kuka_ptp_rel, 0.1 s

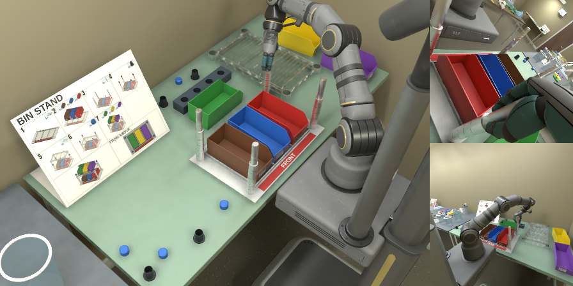R joints 41 50 24 57 8 102 -132, 470 -159 169, 0 0 -100, -36 93 0, 12, tips 12 25 105, 18 50 105, 4 49 105. Torso joints 580. Base. Camera -201 884 1146, 44 -51 -74, -75 -66 1

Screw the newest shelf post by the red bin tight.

PTP_REL {A1 2.04, A2 -4.49, A3 -0.74, A4 6.92, A5 4.26, A6 -7.54, A7 5.94}
GRIP(0.0)
